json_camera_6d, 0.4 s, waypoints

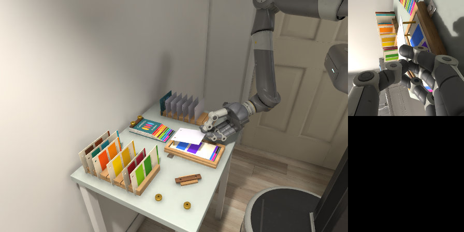R 129 58 885, -88 46 -8, 36 78 51, 0, tips 0 -6 174, 30 -3 173, 0 11 178, -30 -2 174. Base. Camera 599, -1 -85 -53
{"arm": {"position": [0.129, 0.058, 0.885], "rotation": [-0.294, -0.424, 0.856, 0.363, 0.779, 0.511], "gripper": 0.000, "thumb": [0.000, -0.006, 0.174], "index": [0.030, -0.003, 0.173], "middle": [0.000, 0.011, 0.178], "ring": [-0.030, -0.002, 0.174]}, "base": [0.000, 0.000, 0.000]}

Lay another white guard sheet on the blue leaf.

{"arm": {"position": [0.126, 0.065, 0.892], "rotation": [-0.287, -0.422, 0.860, 0.367, 0.781, 0.506], "gripper": 0.000, "thumb": [0.000, 0.007, 0.167], "index": [0.030, -0.002, 0.173], "middle": [0.000, -0.010, 0.169], "ring": [-0.030, -0.003, 0.174]}, "base": [0.000, 0.000, 0.000]}
